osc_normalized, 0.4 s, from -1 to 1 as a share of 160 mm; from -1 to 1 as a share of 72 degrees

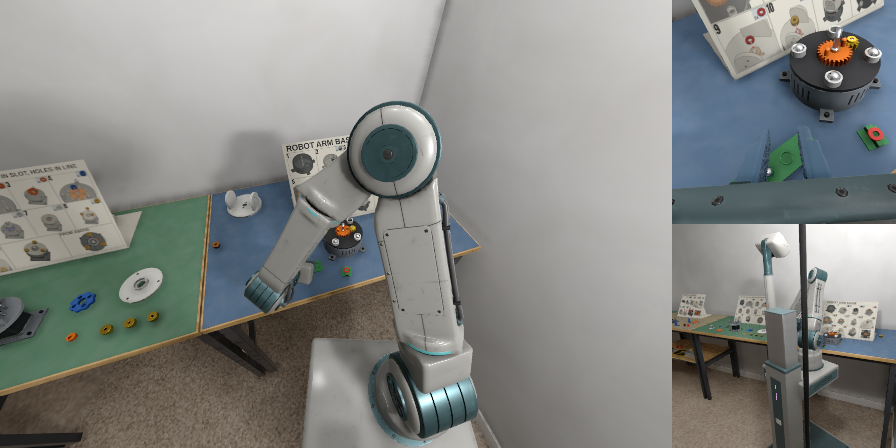R 371 259 84, 77 -17 -62, -21 -98 0, 27. Base. Head 2 48. Camera 2 153 643, 67 2 -74, 4 -100 0

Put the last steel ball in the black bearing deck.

[-0.130, 0.169, -0.100, 0.008, 0.022, 0.042, 0.51, 0.000, 0.000, 0.000, 0.000, 0.000]
